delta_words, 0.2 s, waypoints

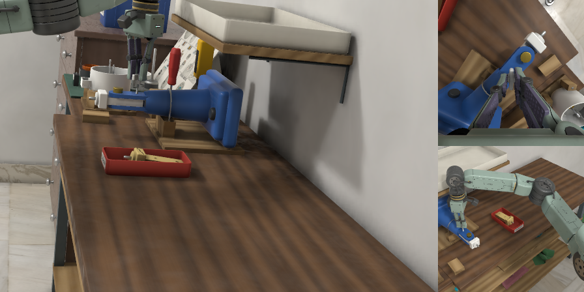R -154 313 1682, 1 100 0, -83 0 55, 13. Camera 471, 4 27 96, 99 -13 0

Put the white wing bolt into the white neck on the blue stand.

R down 2 tipaway 0 close 12
